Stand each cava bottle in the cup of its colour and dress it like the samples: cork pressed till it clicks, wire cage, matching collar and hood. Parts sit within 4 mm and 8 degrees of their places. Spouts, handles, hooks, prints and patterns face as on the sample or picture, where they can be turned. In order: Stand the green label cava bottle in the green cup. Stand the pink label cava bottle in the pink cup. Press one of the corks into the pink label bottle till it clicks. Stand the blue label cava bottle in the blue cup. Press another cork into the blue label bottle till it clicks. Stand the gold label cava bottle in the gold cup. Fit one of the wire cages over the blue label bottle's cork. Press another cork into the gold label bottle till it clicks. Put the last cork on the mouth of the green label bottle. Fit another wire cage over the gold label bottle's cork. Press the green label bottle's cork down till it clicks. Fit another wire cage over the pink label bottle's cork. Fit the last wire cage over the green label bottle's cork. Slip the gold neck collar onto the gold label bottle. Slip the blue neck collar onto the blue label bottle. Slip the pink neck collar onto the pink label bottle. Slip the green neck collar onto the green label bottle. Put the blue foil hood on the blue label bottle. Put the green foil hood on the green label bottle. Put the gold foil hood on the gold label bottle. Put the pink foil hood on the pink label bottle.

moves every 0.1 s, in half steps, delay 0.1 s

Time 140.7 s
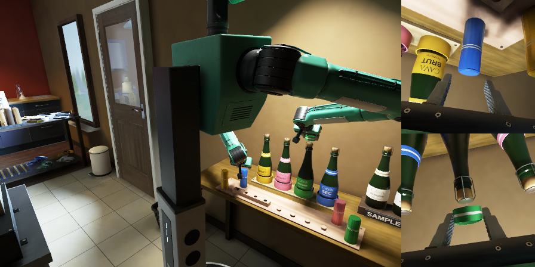C517 R642595521552565556427500568049e649530410 L562644546529564571408500538055e519569586

R498574499 L503536511
R498588499 L499536502500500500497
R497592498 L499530497
R497586498 L498520499500500500497
R498570499 L498510499
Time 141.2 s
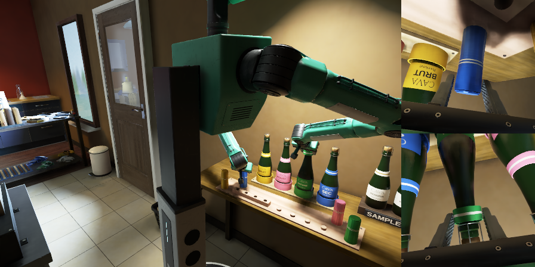C517 R642616521552565556427500568049e645543412 L563653549529564571408500538049e519571585

R497552501e489526514 L498504499500502500497
R498536499
R498526499500500500520 L498500499500500500497
R497518498
R498510499
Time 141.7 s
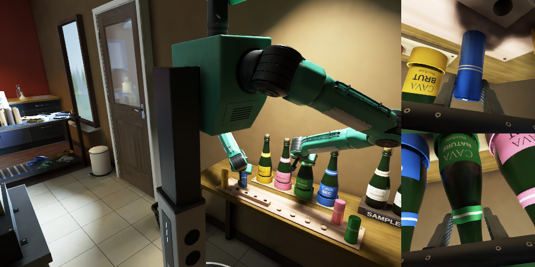C517 R641630521552564556427500568064e642550414 L563655549529564571408500539042e519572584

L498498499500500500496
L498498499500500500509
hold
R498496496 L498496499
R491488488 L500480500
R485480475 L500460500
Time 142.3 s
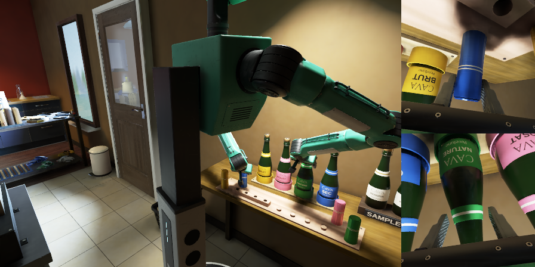C517 R641631520552564556427500568069e641551414 L563654549529564571408499539042e519572584

R485480451 L498448499
R491488427500500500497 L502442497e509474517
R498500407 L518438485501502498500e523476509
R505510395500500500497 L537436473501504498500
R510516391 L558438458500506500500
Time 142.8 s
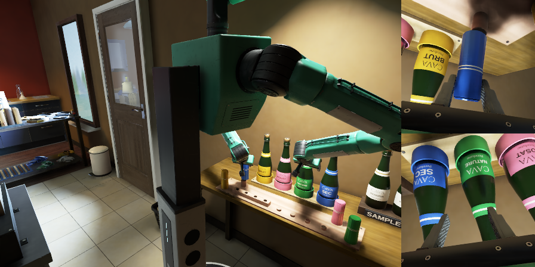C517 R639629503552565556427500568063e642548400 L566640548530564570408500540042e520566588

R513518393 L576442448500510500500
R512520395 L582448442500510500500
R512520395500500500497e481480416 L585452441500510500500
R512520395e479476419 L585454441500510500500
R512520395e473478421 L585454441501510498500
